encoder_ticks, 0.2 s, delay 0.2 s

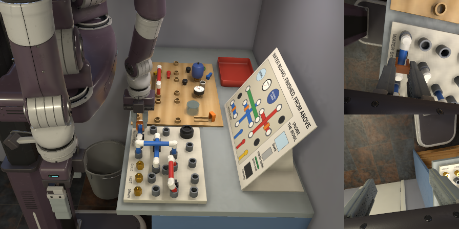R joints 80 2 37 136 -1 6 -80, 94 -382 247, 0 0 -100, 0 100 0, 94. L joints -46 43 38 116 0 -16 -44, 215 24 89, 0 0 -100, 100 -1 0, 24. Torso joints 931. Base. Camera 278 -832 828, 4 77 -63, 100 -2 4
2959,2067,2464,3590,2042,2119,1143,94,1521,2536,2480,3365,2043,1862,1549,24,931,0,0,2048

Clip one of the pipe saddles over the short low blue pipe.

2959,2067,2464,3590,2042,2119,1143,94,1520,2561,2487,3344,2043,1852,1550,14,931,0,0,2048
